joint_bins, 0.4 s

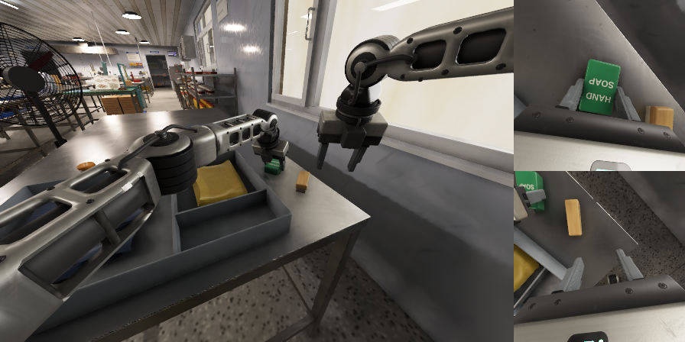R joints 132 21 -121 85 -61 74 52, 514 -105 137, 24 0 -97, 0 -100 0, 60. L joints 94 0 -96 29 -88 63 11, 703 49 22, 45 -15 -88, -32 -95 0, 55. Torso joints 228. Base. Head 10 30. Camera 129 16 326, 85 15 -50, 17 -98 0

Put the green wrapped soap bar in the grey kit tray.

128 128 128 128 128 128 129 139 135 132 128 137 128 133 134 117 128 128 128 128 128 128
